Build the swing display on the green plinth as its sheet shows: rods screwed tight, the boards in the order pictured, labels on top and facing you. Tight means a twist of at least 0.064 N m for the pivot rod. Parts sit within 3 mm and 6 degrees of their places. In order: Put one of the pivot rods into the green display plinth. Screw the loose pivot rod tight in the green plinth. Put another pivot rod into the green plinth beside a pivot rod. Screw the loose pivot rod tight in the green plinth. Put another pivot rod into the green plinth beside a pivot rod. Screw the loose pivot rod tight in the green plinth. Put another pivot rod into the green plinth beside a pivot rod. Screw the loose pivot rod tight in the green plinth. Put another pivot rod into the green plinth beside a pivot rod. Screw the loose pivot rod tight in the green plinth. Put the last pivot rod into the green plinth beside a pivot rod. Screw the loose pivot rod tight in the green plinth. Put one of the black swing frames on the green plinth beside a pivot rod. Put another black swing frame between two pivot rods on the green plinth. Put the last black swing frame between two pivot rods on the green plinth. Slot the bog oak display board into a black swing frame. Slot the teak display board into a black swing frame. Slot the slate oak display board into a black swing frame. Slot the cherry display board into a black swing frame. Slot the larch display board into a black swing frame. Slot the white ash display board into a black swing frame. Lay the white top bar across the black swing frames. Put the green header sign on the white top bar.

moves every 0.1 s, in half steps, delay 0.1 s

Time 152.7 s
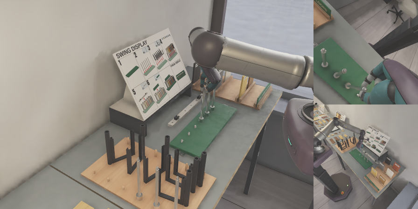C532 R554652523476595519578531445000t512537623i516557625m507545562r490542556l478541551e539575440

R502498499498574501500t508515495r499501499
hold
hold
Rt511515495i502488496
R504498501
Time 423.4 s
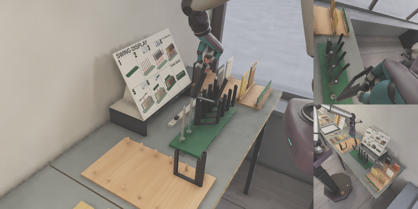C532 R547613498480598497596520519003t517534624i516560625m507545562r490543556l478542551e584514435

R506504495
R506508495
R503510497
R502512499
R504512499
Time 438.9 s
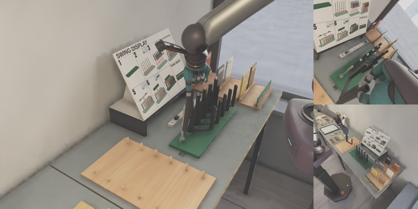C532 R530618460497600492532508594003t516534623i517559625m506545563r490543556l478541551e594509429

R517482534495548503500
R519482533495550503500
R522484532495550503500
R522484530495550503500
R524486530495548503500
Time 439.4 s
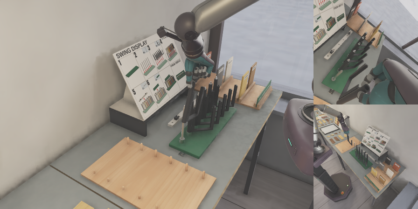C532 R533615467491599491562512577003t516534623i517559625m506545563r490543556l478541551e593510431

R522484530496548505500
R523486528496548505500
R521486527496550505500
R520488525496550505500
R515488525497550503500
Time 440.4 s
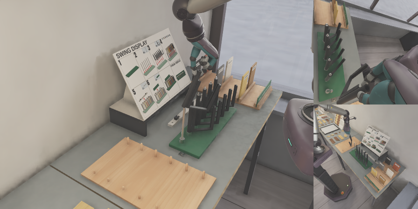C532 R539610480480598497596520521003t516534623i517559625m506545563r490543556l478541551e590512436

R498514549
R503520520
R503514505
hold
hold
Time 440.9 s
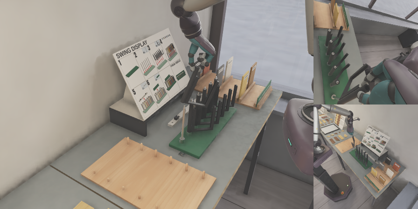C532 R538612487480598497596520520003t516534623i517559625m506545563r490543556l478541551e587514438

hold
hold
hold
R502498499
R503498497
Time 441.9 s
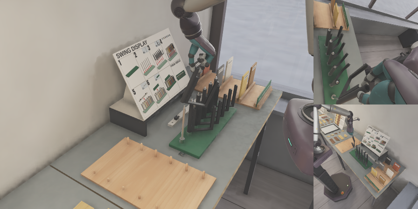C532 R538612487480598497596520520003t516534623i517559625m506545563r490543556l478541551e587513438

R508504500
R510504501
R510504501
R510504501
R508504500
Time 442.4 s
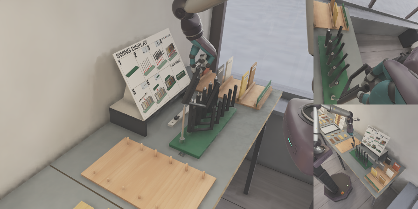C532 R539613487480598497596520520003t516534623i517559625m506545563r490543556l478541551e587513438

R508504500
hold
hold
hold
hold
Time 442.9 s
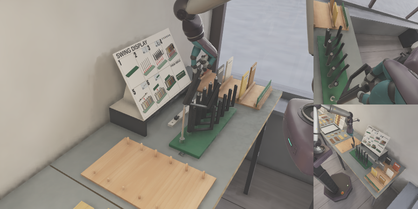C532 R540614487480598497596520520003t516534623i517559625m506545563r490543556l478541551e588513438

R504502499
R504506499
R504510499
R504512499
R504512499
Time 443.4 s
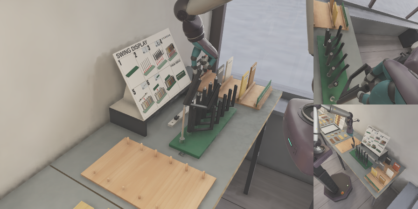C532 R541615487480598497596520520003t516534623i517559625m506545563r490543556l478541551e587513438

R506512500t503514496i501484494
R506510500
R506510500
R504510501
R504510501
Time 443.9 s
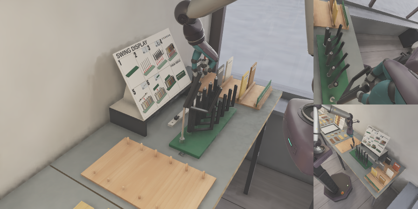C532 R541617487480598497596520520003t518534624i516559625m506545562r490543556l478541551e586514439

R502508501
hold
hold
R490500497502502492500
R476498495503502484500t500514495
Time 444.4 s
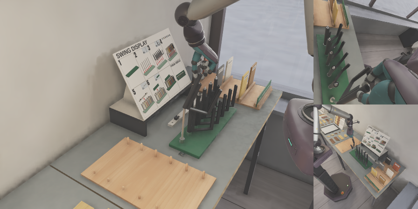C532 R541618487481598497596519520003t518534624i516559625m506545562r490543556l478541551e586514439

R461498492504500472500
R450502491506500466500
R452516492506500466500
R459532492504500472500e423558514
R471554493502504478500e430560519
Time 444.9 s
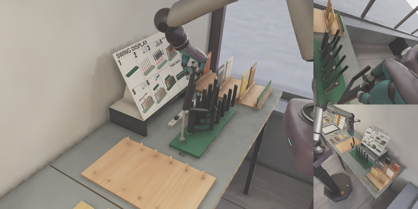C532 R533620486501600500598499519002t517534623i516558625m506545562r490543556l478541551e571523440

R478574496501506484500
R485594500502508486500
R490606499501508490500
R494612498
R498610499
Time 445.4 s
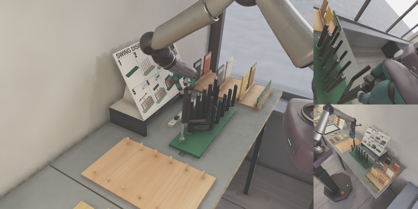C532 R530638486511599501598489515002t517534624i516558625m506545562r490543556l478541551e558537444

R500590500t499514495
R502570501e475540515
R502548499e483530514
R502534499500500500500
R502520499t500511497i502487495
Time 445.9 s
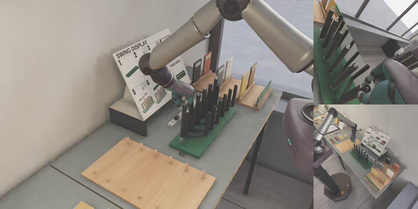C532 R529653486512599501598488514002t516534623i516558625m506545562r490543556l478541551e553545447

Rt499506498i501492497r500500499
Rt499504499i501494498
Rt499505499m500500501r499500500
Rr500500501
Rt500507498i501493498
Rt500503499i501496499
Rt500499500i500499500m500500499r500500499
Rt500497500i500502500
Rt500496500i500504500
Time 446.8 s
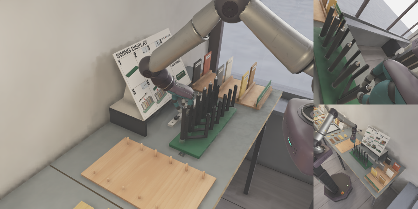C532 R529654486512599501598488514006t516531624i516560625m506545562r490543556l478541551e552546447

Rt499494500i499507500m500500502r500499502l500499501
Rt499496500i499507500m500499504r500499504l500499504
Ri499504500m500499508l500499503
Rm500500505r500499506l501499505
Rm500500503l501499504
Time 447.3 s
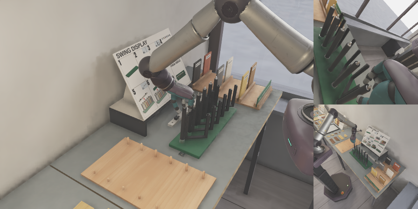C532 R529654486512599501598488515014t515526624i515568625m507543569r490541561l478540555e552546447

Rm500500502r500499505l501499504
Rm500500502r500500502l500500502
Rm500500502r500500502
Rm500500502
Rm500500502
Rm500500502
R502492501e500494500
R502478501e500480500
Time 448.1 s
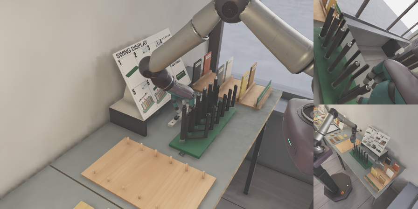C532 R529654486512599501598488514014t515526624i515568625m507543573r490541566l478539559e552546447

R502460499e500464500
R502444499e502450499
R502438499e502444499
R502436501e502442499
R502440501e500444500
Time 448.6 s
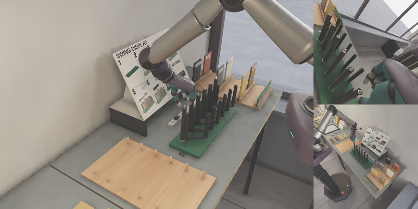C532 R529644486512599501598488514014t515526624i515568625m507543574r490541566l478539559e553536447

R502444501e498446499
R502444501e498446499
R502446501e498448501
R502444501e499446502
R502444501e499446502
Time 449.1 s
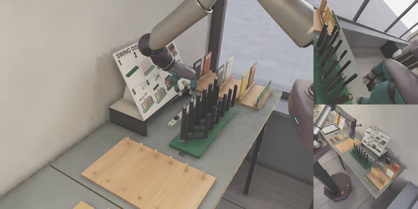C532 R529632486512599501598488514014t515526624i515568625m507543574r490541566l478539559e553524447

R502442501e498446499
R502448499e498448501
R502460499e495458503
Re495476503
hold
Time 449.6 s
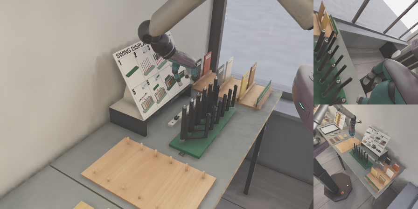C532 R529623486512599501598488515014t515526624i515568625m507543574r490541566l478539559e553515447

hold
hold
B500499499
B500493494
B500482485
B499469474
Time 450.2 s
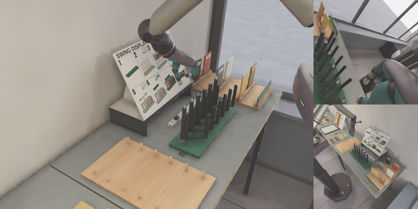C532 R530623487512599501598488513014t515526624i515568625m507543574r490541566l478539559e554514451

B498456464
B497446456
B497438450
B496434446
B496433444
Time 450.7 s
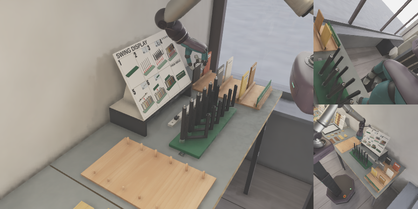C532 R549623528512599499599488499014t515526624i515568625m507543574r490541566l478539559e568514491

B496435445
B497439449
B497445455
B498455462
B499466472
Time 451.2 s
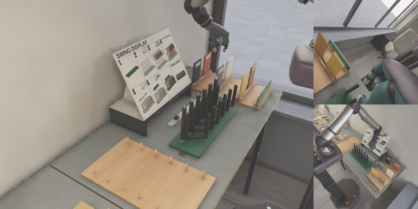C532 R579623572511599497598488481014t515526624i515568625m507543574r490541566l478539559e590514530

B500480483
hold
hold
hold
hold
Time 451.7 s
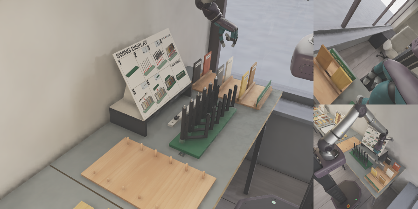C532 R587623581511599496597488477014t515526624i515568625m507543574r490541566l478539559e594514536

hold
hold
hold
hold
hold
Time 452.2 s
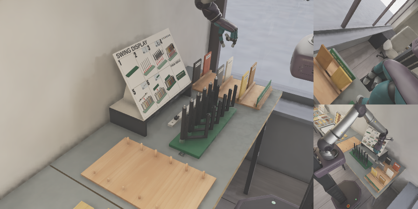C532 R587623581511599496597488477014t515526624i515568625m507543574r490541566l478539559e594514537

Rt500498501i500503501m499500502
Rt500488502i500514502m499500514
Rt500475502i503524502m498516537
Rt500468499i506529499m499548547
Rt500474497i505522497m500559533
Ri506512497m502541511
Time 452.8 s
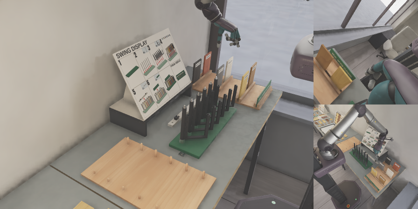C532 R587623581511599496597488477085t515493625i520600626m505585625r490541566l478539559e594514537

Rm502521500
hold
Rm500504500
Rt500503501i500498501m500497500
R499494504i500497501
R495486509t500505501i500498500
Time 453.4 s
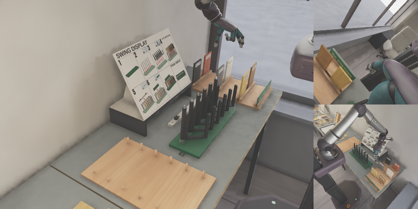C532 R587623581511599496597488477096t515489623i524604625m506604625r490541566l478539559e594514537

R479488529t500514501i500488500m500488500
R462498551500498500500i500488500m500488500
R460508557501476504500t500511500i500488500m500488500
R469512547501446511500t500510499i500488500m500488500
R484510533502422521500t500511500i500488500m500488500
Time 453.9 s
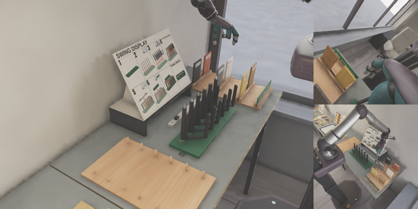C532 R581622589511599497598489483068t515505625i524588625m506589625r490541566l478539559e592519538

R493508523499410531500t500512500i500488500m500488500e536432477
R497506524495408538500t500511500i500488500m500488500e557428492
R498508529489410543500t500509500i500488500m500488500e572434509
R497510532484412541500t500509500i500495500m500493500e580450526
R496512534480412538500t500508500i500495500m500495500
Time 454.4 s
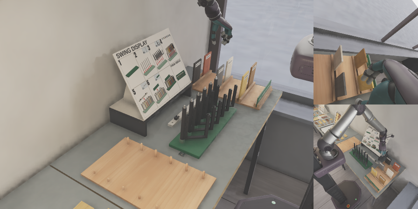C532 R579625595489599494590512542032t515522625i524569625m506569625r490541566l478539559e603506537

R492512535478408531500t500504500m500497500
R487514536478406525500i500499500m500499500
R481514536485404514500t500506498i500496499m500496499r500500499
R475516534494404507500t500502500i500499500m500499500r500499500
R470516531508404500500t500506499i499497499m500497499r500500499e532524539
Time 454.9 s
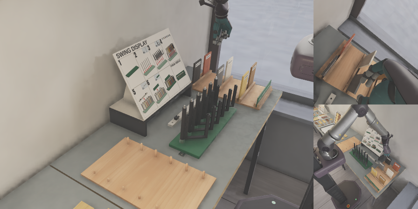C532 R576628601484594469542535584019t515530624i524564625m506564625r490541566l478539559e617506548

R470516524519404499500t500498501i500501501m500501501r500500501e516518524
R469516520529406500500i500501500m500501500e502508509
R471516514537408503500e485502494
R472516510539410508500e470498483
R472518508540410514500
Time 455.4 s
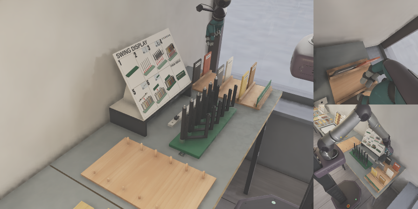C532 R570631607503598480480520596020t515529625i524565625m506565625r490540567l478539559e618508550

R477518508533408516500r500500499
R479518508526406518500e472524504
R477526520518416516500
R472540538511430512500
R468562545505454506500
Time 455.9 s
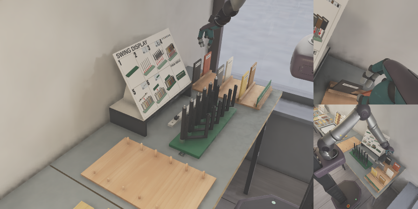C532 R564636611498600502425497567021t515529625i524565625m506565625r490540566l478539559e614514552

R468578545
R476576530
R487560517
R496536505
R502518501
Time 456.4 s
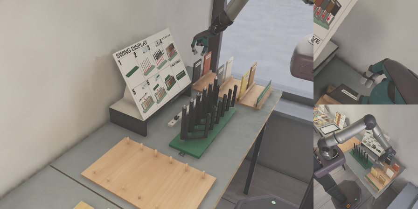C532 R559650618497600502416496554021t515529625i524565625m506565625r490540566l478539559e611529559

hold
hold
hold
R500508500
R500520500e505522512
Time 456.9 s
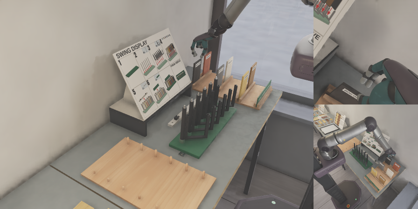C532 R559652618496600502416496555021t515529625i524565625m506565625r490540566l478539559e611530560

R500538500
R500548500
R501548498
R501538498
R501522498
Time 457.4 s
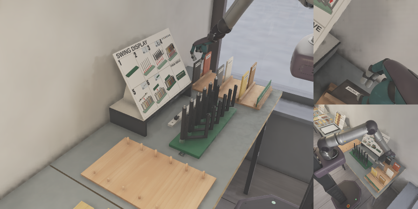C532 R558660619496600502416496555021t515529625i524565625m506565625r490540566l478539559e612537563

hold
hold
Rt500506499i500496500m500496500
Rt500506499
Rt500505500i500496500m500496500
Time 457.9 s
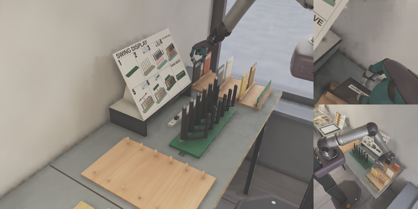C532 R558662619496600502416496555016t515532624i524563625m506563625r490540566l478539559e612538563

Rt500503500i500496500m500496500
Rt500503500i500496500m500496500
Rt500504500i500496500m500496500
Ri500496500m500495500
Rt500499500i500495500m500501500
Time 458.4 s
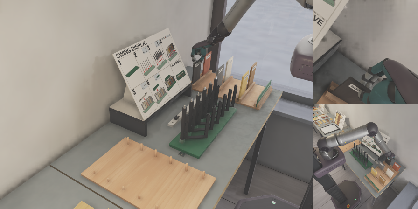C532 R558662619496600502416496555006t515536625i524557625m506557625r490540566l478539559e612538563

Rt501508497i499497499m500497498
Rt502517493i498495497m499494496r500500497l500500498
Rt502524490i498492495m499490495l501500497
Rt502521492i498490496r500500497
Rr500500497l501501498
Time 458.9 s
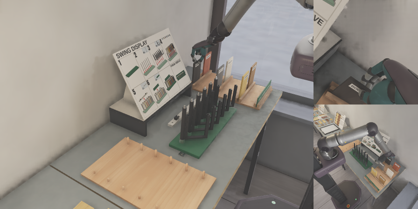C532 R558662619496600502416496555003t515538623i523556625m506556624r490540563l479539557e612538563

Rr500500497l501501498
Rr500500497l500500498
Rr500500497l500500498
hold
R503492497r500501498l500501498
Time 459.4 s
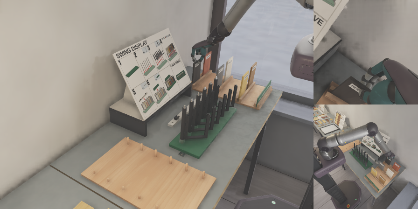C532 R558662619496600502416496555003t515539624i523556625m506556625r491540559l479540553e612538563

R503480497
R504456495
R505426489r499501499l500501499
R512404472
R523392451
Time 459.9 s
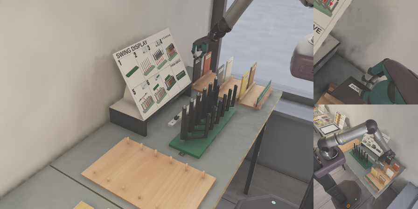C532 R559652618496600503416495555003t515539624i523556625m506556624r490542557l478542551e613530560

R538396430500504500500r500501499
R547404418499512502500
R561416416500524506500
R575424418501534511500
R589428420503540511500
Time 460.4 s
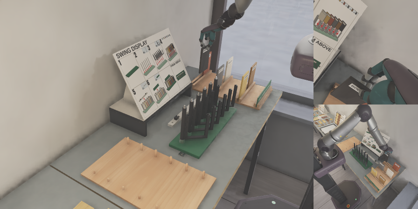C532 R568633603493600504423493563003t515539624i523556625m506556624r490542556l478542551e615507547

R593430419503542511500
R585432413502544509500
R567436403498546506500
R545442397496546501500
R523450394493546496500
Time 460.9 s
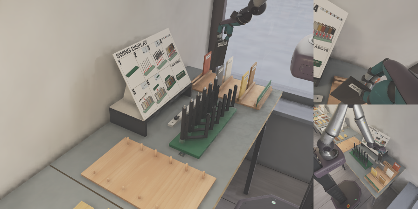C532 R583619585489599507447488584003t515539624i523556625m506556624r490542556l478542551e612491525

R510458397492546493500
R502464402490546493500
R508464402491542495500
R519462401492536498500
R531474403496524501500e509488371
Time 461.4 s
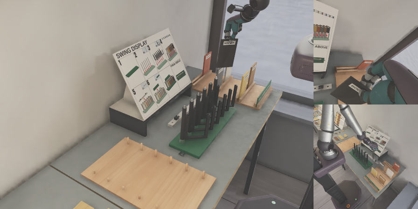C532 R586611565494600504474494596003t515539624i523556625m506556624r490542556l478542551e607485495

R537498411498514499500e509494413
R529528431e487508465
R510554459e455526503
R491562481t501519492e439538523
R483558493e438542527
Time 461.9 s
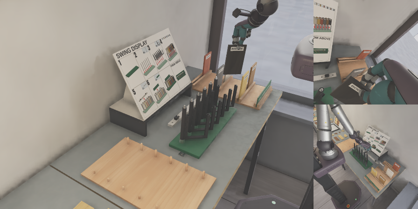C532 R590616551495600504480495598003t515539624i523556625m506556624r490542556l478542551e603487486

R482546497e450536521
R487534496e461530513
R493524496e472522508
R497514497e484512506
R500506500499500502500e493506504
